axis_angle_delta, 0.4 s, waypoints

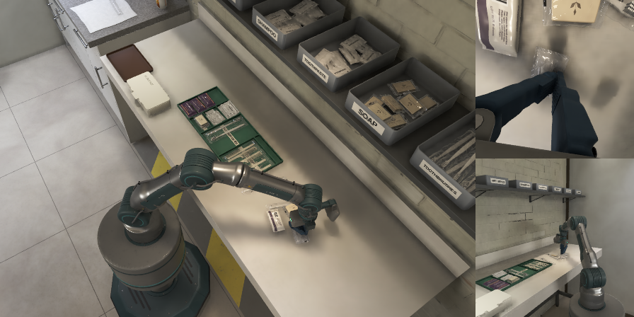R 517 -418 14, 4 -1 -100, 94 -33 5, 0. Base. Camera -62 -843 1422, 32 49 -81, 84 -55 0

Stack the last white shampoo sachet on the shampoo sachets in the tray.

position: -7.0 -2.9 -0.2; rotation: -0.02 0.03 1.00 6.3
base: 0.0 0.0 0.0
